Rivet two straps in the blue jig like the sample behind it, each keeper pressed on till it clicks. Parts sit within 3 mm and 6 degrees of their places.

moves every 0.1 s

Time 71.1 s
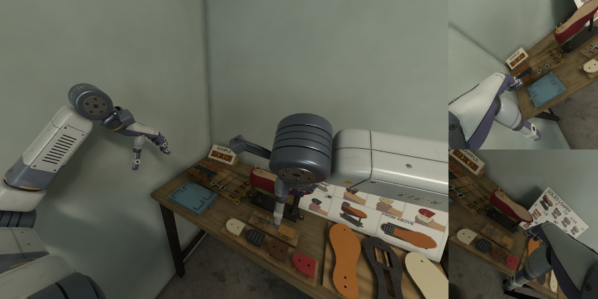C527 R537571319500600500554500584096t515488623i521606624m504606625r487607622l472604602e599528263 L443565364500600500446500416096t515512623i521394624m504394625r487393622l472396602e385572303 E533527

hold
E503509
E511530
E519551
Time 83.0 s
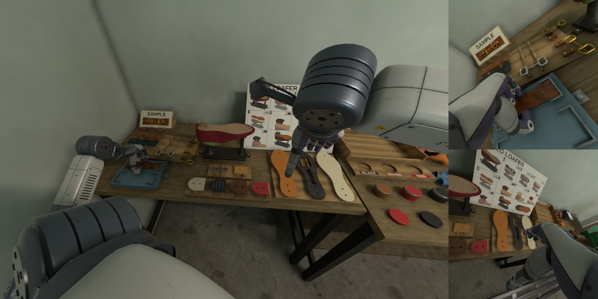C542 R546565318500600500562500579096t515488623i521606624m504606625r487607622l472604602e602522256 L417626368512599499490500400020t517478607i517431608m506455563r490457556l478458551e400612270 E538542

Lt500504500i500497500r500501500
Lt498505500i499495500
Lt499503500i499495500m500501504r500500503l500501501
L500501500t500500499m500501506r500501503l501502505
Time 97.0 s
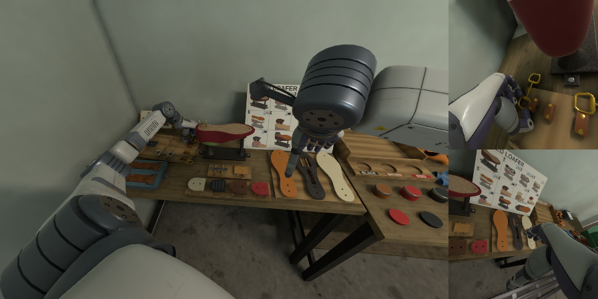C542 R546565318500600500562500579096t515488623i521606624m504606625r487607622l472604602e602523256 L463630416500600500417500445016t517476606i517433607m506457572r490460564l479461558e416590329 E538542

Lt500499500i500503500m500500497r500500497l500500497
Lm500500497r500499498
Ll500499498
Lt500498499r500499499
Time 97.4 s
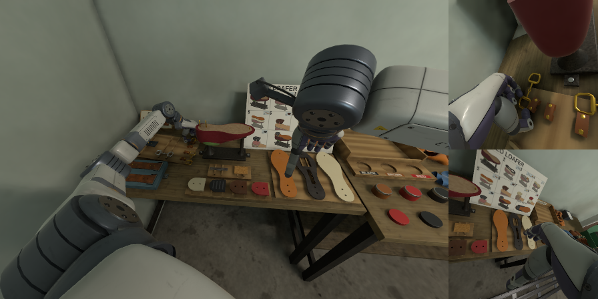C542 R546565318500600500562500579096t515488623i521606624m504606625r487607622l472604602e602523256 L463630417500600500416500445015t517475607i517433608m506457569r490459561l479460555e416590329 E538542

Lm500499499
L500496500
L500487500
L495478496
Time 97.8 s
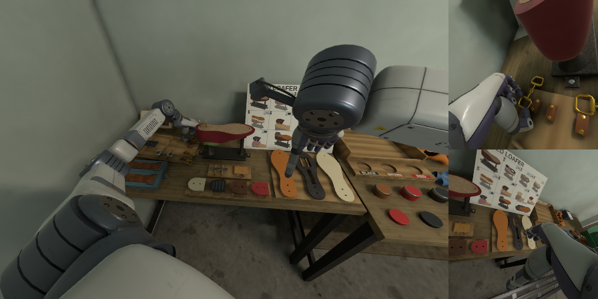C542 R546565318500600500562500579096t515488623i521606624m504606625r487607622l472604602e602523256 L463626416500600500416500445015t517475606i517433608m506456568r490459561l479460555e415589329 E538542

L487471489500499500500
L478475479500497500500e472489483
L470486472500496500500t500498500i500502499e473504473
L464497467500496501500t500498501i500499500m500501506r500501505l500501505e474513466
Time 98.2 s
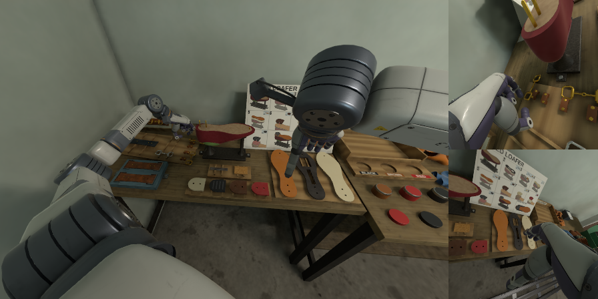C542 R546565318500600500562500579096t515488623i521606624m504606625r487607622l472604602e602523256 L453618407500600501419500442012t517473606i518436607m506456568r490459561l479460555e406586323 E538542

L467501472500497501500t500500501m500500506r500500502l500501502
L482501485t500499501m500500505r500500502l500500502
L495500496499499500500r500500502l500500502
Lt500499500l500500502
